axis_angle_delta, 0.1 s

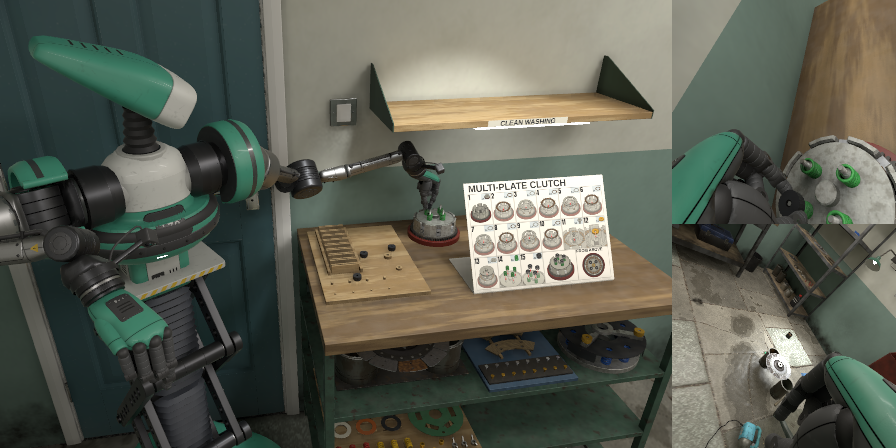R 485 -203 278, 13 2 -99, 97 21 13, 5, tips 15 32 125, 16 61 126, 7 43 74, -10 40 66, -21 39 59. L 108 870 102, -1 0 -100, 7 -100 0, 8, tips 19 -30 124, 15 -62 125, 6 -44 69, -10 -41 60, -21 -40 55. Base. Camera 1076 -389 801, -67 59 -44, 66 75 0

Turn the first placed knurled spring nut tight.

right position: 0.0 0.0 0.0; gripper: 0.5; thumb: 0.0 0.0 0.0; index: 0.1 0.0 0.0; middle: 0.0 0.0 0.0; ring: 0.0 0.0 0.0; little: 0.0 0.0 0.0
left position: 0.0 0.1 0.0; rotation: 0.00 0.00 -1.00 17.5; gripper: 0.0; thumb: -0.2 -2.5 -0.9; index: 0.4 2.3 -0.9; middle: 0.0 0.0 -0.2; ring: 0.0 -0.1 -0.3; little: 0.1 -0.1 -0.1
base: 0.0 0.0 0.0
